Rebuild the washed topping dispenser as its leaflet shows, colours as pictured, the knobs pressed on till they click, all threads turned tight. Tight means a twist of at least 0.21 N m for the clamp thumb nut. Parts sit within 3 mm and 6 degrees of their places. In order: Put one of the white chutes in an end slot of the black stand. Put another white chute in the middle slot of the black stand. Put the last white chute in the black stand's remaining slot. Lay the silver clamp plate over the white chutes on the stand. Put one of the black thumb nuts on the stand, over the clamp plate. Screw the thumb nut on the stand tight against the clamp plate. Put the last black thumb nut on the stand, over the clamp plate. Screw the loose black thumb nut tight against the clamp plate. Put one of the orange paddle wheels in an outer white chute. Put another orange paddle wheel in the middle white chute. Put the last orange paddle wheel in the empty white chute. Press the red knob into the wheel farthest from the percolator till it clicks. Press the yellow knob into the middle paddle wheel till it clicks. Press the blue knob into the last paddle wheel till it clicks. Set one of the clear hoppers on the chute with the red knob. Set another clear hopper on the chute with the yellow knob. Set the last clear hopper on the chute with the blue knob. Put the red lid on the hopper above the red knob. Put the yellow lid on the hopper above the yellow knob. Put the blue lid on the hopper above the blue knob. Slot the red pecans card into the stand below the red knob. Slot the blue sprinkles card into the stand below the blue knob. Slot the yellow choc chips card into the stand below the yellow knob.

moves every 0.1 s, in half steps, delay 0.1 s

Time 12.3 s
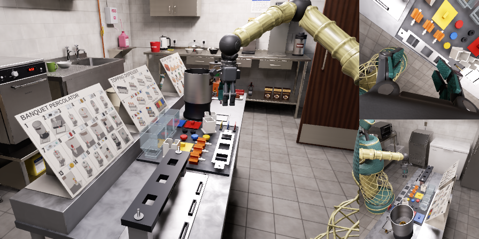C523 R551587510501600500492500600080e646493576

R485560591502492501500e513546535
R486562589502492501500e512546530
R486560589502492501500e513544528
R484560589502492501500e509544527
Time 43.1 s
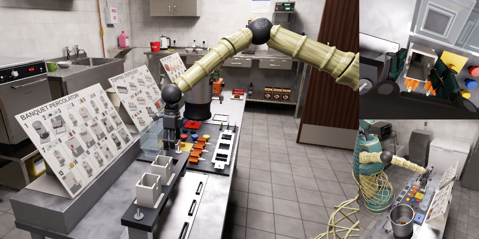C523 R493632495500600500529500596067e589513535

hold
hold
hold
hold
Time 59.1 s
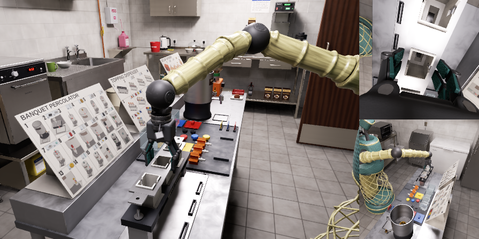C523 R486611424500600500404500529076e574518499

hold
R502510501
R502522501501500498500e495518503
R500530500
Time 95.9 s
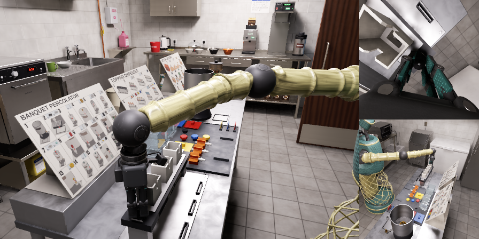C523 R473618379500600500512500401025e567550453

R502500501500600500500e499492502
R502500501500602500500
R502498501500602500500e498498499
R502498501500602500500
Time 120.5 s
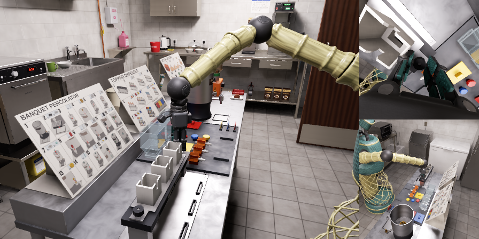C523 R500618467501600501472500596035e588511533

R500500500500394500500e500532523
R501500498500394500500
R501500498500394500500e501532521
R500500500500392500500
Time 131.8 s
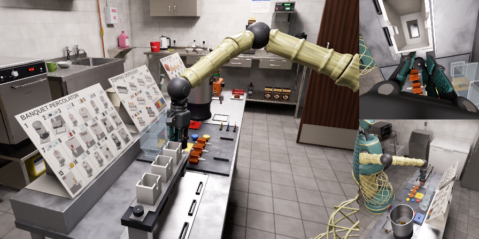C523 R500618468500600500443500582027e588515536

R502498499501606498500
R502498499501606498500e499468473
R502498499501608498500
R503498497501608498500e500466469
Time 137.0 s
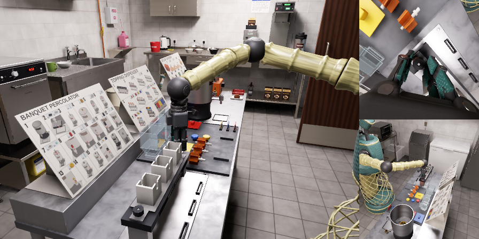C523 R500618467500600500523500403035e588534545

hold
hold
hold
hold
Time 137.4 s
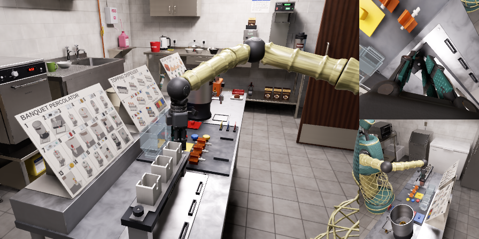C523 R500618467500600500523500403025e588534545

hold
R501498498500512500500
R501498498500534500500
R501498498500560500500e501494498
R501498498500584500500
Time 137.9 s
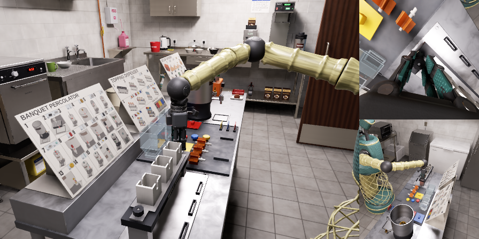C523 R500618467500600500506500400025e588533545

R501498498500596500500e500484494
R502498499500600500500
R502498501500602500500e498482491
R502498501501602498500
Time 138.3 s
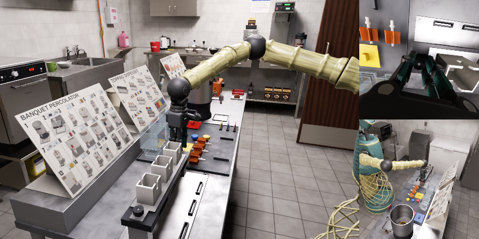C523 R500618467500600500439500421025e588529544

R502498499501604498500e499480489
R502498499502606499500
R502498499502606499500e500474485
R502498499502606499500e500476485
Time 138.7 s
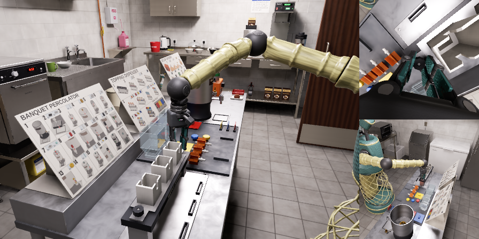C523 R500619467500600500401500487025e588524541

R502498499501606498500e498478485
R502498499501606498500
R502498499501606498500e499472481
R502498499501608498500e500474484
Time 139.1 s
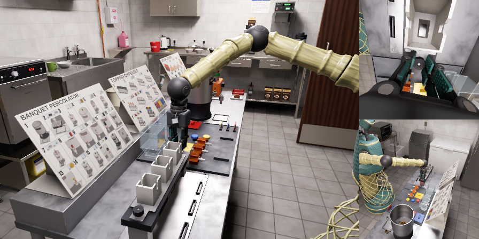C523 R500619468500600500421500561025e588519538

R502498499501608498500
R502498499501608498500e500468477
R502498499501606498500
R502496499501606498500e501466473
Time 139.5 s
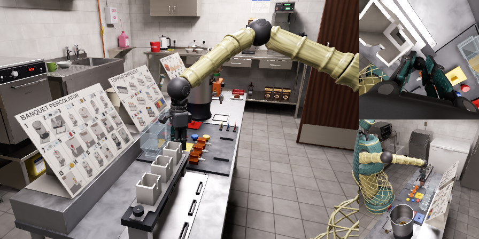C523 R500619468500600500480500598025e588514535

R502496499501608498500e500468471
R503496497501608498500e500466469
R503496497502608499500e499464465
R503496497502608499500
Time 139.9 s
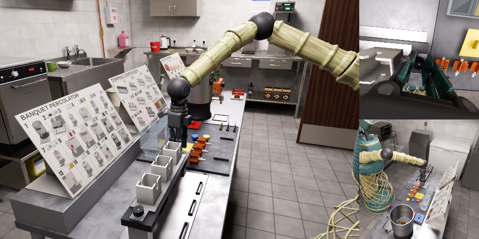C523 R500619468500600499556500583025e589507529

R501496496501608498500e501462457
R501496496501606498500
R501496496502602499500e502464455
R501496496502582501500
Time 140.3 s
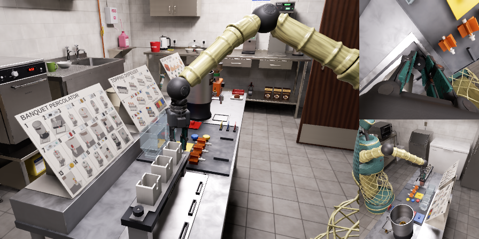C523 R500619468501600500598499518025e589499520

R501496496500558500500
R501496498500530500500
hold
hold
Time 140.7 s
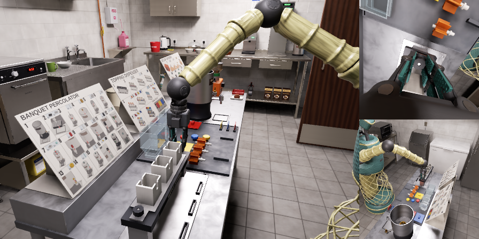C523 R500619468501600500597500474025e589494514

R501496496500526500500
R501496496500546500500e501486480
R501496496500536500500
hold
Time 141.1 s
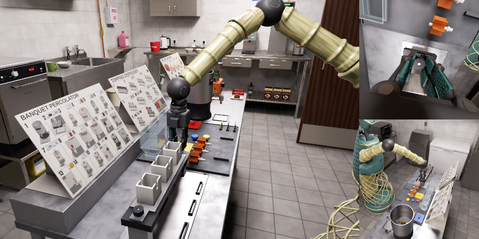C523 R500619468501600501591500460026e589493512

hold
R501498496500504500511
hold
R501498498
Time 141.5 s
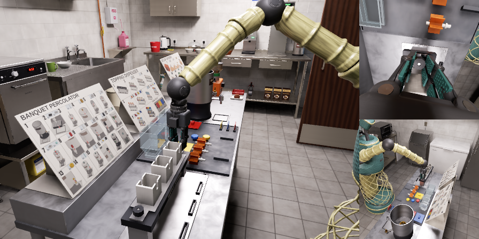C523 R500619468501600501589500454030e589493511

hold
hold
hold
hold
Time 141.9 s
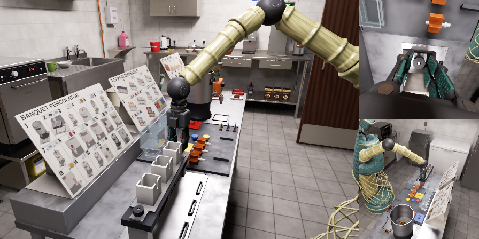C523 R500618467501600501588500453037e589492511

R502488501
R504474501500496500500
R505462504500492500500
R509460505500486500500
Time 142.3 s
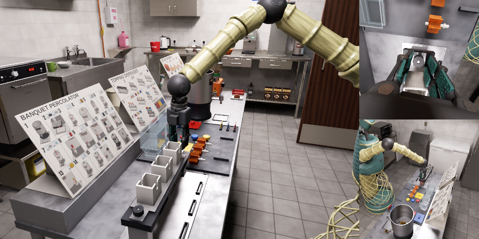C523 R501614468500600501590500456037e591490512

R513460506500480500500e520486526
R516464509498474499500
R520476512500468500500
R522492512500464500500
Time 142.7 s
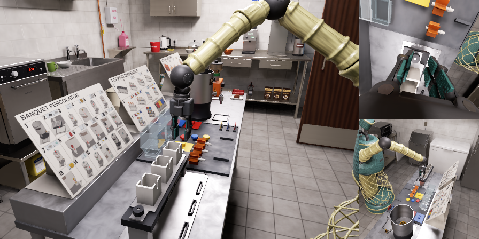C523 R504606470500600500596500473037e595487518

R522508510501462498500
R522516512501462498500e507514535
R523520513500462500500
R523520513500464500495
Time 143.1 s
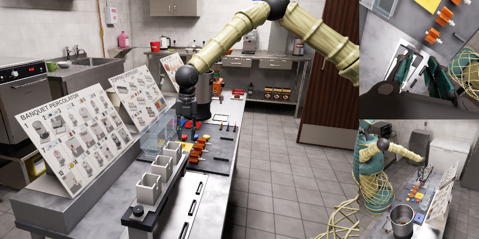C523 R509609472500600500600500502037e597489524

R523520513500464500500
R523522513500462500500e507516535
R523522513500462500500e506518537
R523522513500462500500
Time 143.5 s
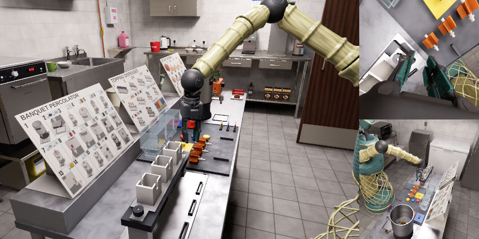C523 R514614475500600500596500530032e599492531

R524522511500462500500
R524522511500462500500
R523520513500462500500e508520531
R523520515500462500500
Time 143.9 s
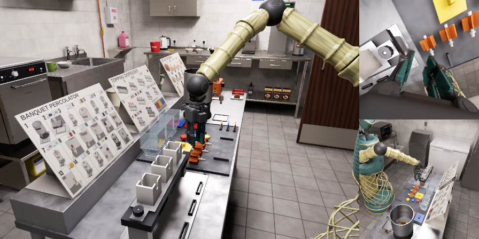C523 R519619478500600500583500555032e600495537

R522522512501464498500
R522522510501462498500
R522520510500462500500e507520529
R523520513498462499500
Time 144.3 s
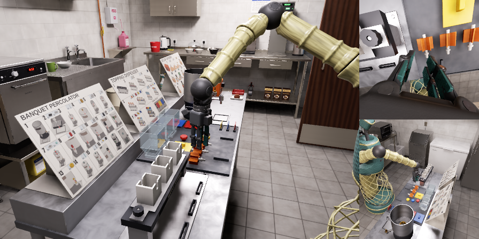C523 R524623480500600501564499577032e602499543

R523522513500464500500
R523526513500464500500
R521528508500466500500e504522524
R518530509500472500500
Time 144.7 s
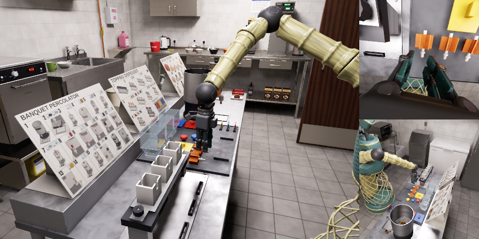C523 R529629483500600500541500591032e603503548

R514528508500478500500
R511524505500484500500
R506518502500490500500
R502514501
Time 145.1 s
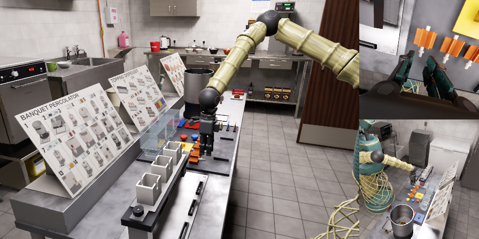C523 R531634484500600500529500596032e603506550

R500508500
R500502500
hold
hold
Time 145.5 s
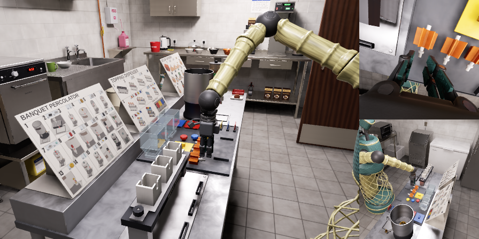C523 R531635485500600500529500596032e602506550

hold
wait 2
R501516498
R501534498e488522499
R500542500
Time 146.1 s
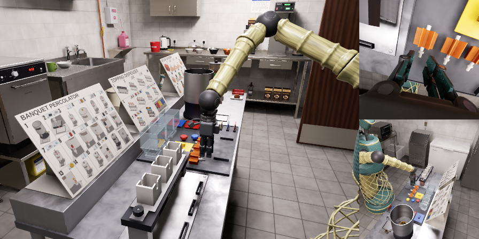C523 R531636484500600500529500596032e602506550

R500538500
R500524500
R501516498
hold
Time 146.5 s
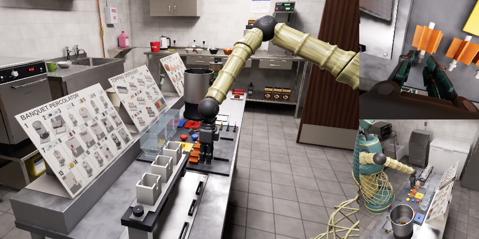C523 R531644484500600500529500596032e599511549

hold
hold
R500500500500500500475
hold
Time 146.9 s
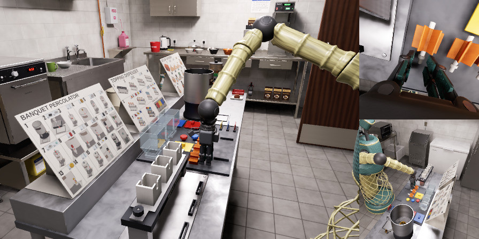C523 R531645484500600500529500596032e599511549

hold
hold
hold
hold
R501486498
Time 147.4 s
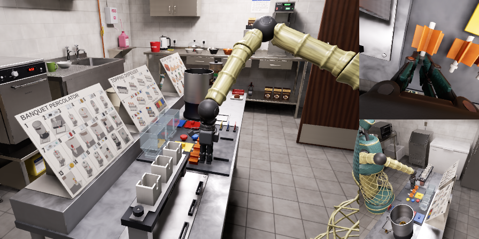C523 R531645484500600500529500596014e599511549

R501470498e512486508
R500450500e518478509
R500434500e525468509
R500412500e533458509
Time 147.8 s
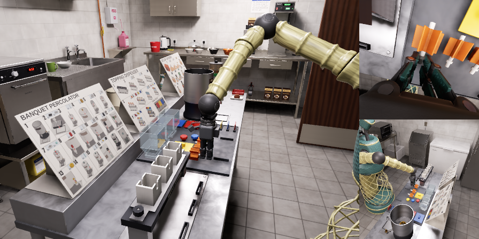C523 R531637485500600500529500596014e601508550

R501400498e537454510
R498392493e534454505
R494394484e528456497
R487404472e517460484
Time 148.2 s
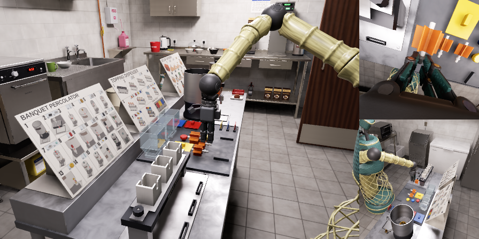C523 R530613483500600500529500596014e610496552

R481416455e502466471
R473434439e483474456
R465450424e470482444
R460468412e456492434
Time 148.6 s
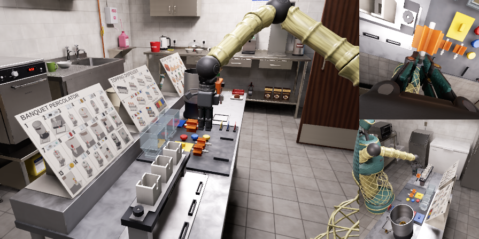C523 R525598471501600500529500596014e607491543

R458482403e450498426
R457492399e447504421
R456498397e447510419
R456498397e450514418
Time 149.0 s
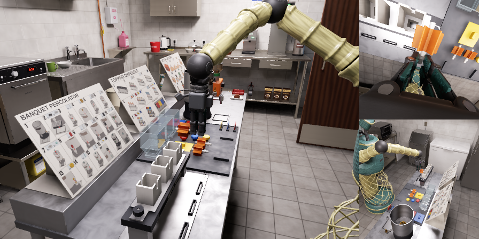C523 R516596449501600500529499596014e596491526

R455500399e452516416
R455500399e455520415
R455498399e458520412
R456500397e460526410
